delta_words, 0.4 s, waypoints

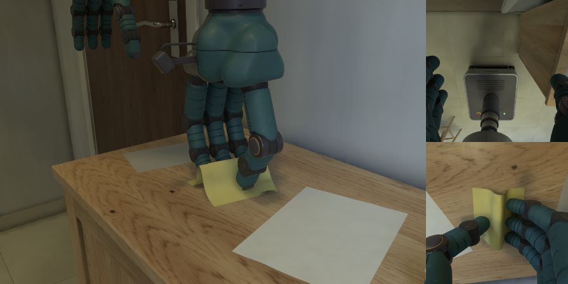R 32 247 576, 1 100 2, -47 -1 88, 28, tips 0 -28 229, 37 29 233, 0 28 233, -37 28 233. L -249 93 985, 0 100 0, 61 0 -80, 202, tips 0 120 232, 37 -117 234, 0 -117 234, -37 -117 234. Camera 279, -1 34 94, 100 2 0

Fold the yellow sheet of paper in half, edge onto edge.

R left 1 up 9 tipnear 1 close 6t500503500i500498500m500498500r500497500 L right 0 tipaway 0
